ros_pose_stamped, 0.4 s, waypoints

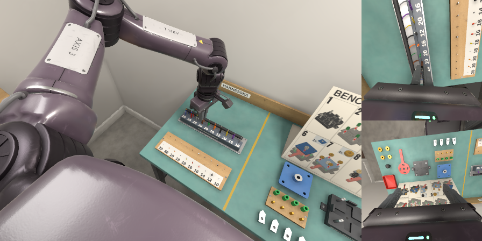R 481 -353 322, 0 0 -100, 0 100 0, 110. L 512 211 80, 0 0 -100, -97 24 0, 6. Base. Head 35 54. Camera 114 41 641, 48 33 -81, 57 -82 0
right_pose: {position: {x: 0.4809, y: -0.3531, z: 0.3224}, orientation: {x: 0.000, y: -1.000, z: -0.001, w: 0.001}}
right_gripper: {position: 0.1100}
left_pose: {position: {x: 0.5120, y: 0.2111, z: 0.0801}, orientation: {x: -0.615, y: 0.789, z: -0.001, w: 0.001}}
left_gripper: {position: 0.0057}
base: {forward: 0.0000, left: 0.0000, turn_left: 0.000}
head: {pan: 0.610, tilt: 0.949}

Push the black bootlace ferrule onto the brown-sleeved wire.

right_pose: {position: {x: 0.4824, y: -0.3526, z: 0.3219}, orientation: {x: 0.000, y: -1.000, z: -0.001, w: 0.001}}
left_pose: {position: {x: 0.5116, y: 0.2110, z: 0.0763}, orientation: {x: -0.613, y: 0.790, z: 0.000, w: -0.002}}
left_gripper: {position: 0.0167}
base: {forward: 0.0000, left: 0.0003, turn_left: 0.000}
head: {pan: 0.608, tilt: 0.949}
